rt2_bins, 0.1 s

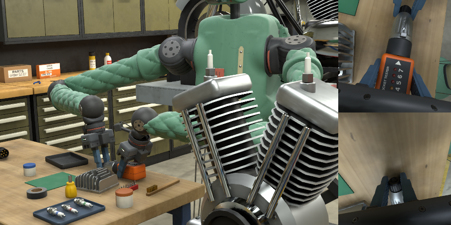R 537 -329 18, 6 22 -97, -96 28 0, 23. L 572 -214 20, -15 -44 -88, -95 31 1, 52. Camera 1997 638 517, -89 -43 -18, -43 90 -3

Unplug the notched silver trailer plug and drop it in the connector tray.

0 125 129 128 128 128 121 255 128 128 128 128 128 128 158
